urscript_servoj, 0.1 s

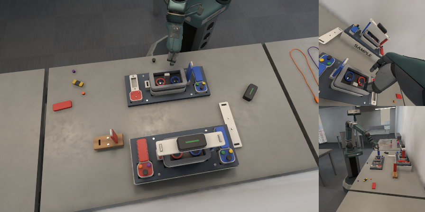R joints -39 6 115 21 -5, 448 335 195, 5 -3 -100, 73 68 2, 24, tips 15 19 124, 15 74 125, 6 43 74. Torso joints 487. Base. Camera 806 658 826, -27 -28 -92, -77 64 3
servoj([-0.6874, 0.1060, 2.0103, 0.3604, -0.0818])
rq_move(190)
set_thumb([0.015, 0.019, 0.124])
set_index([0.015, 0.074, 0.125])
set_middle([0.006, 0.043, 0.074])
set_torso([0.487])
set_base([0.000, 0.000, 0.0000])

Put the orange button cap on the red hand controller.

servoj([-0.5653, 0.1977, 1.9517, 0.3214, -0.0799])
rq_move(188)
set_thumb([0.015, 0.018, 0.124])
set_index([0.015, 0.075, 0.125])
set_base([0.000, 0.000, -0.0002])
